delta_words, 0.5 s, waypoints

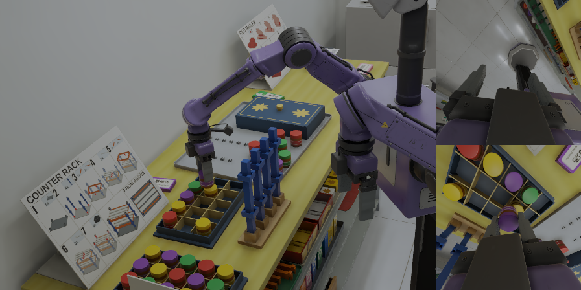R -134 906 1430, 1 100 0, -37 0 93, 42. L 210 688 934, 0 100 0, -21 0 98, 94. Base. Camera 1035, -5 49 87, 99 11 0

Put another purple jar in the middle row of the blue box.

R left 39 down 11 near 75 cw 2 tipleft 1 close 10 L right 0 B500500500
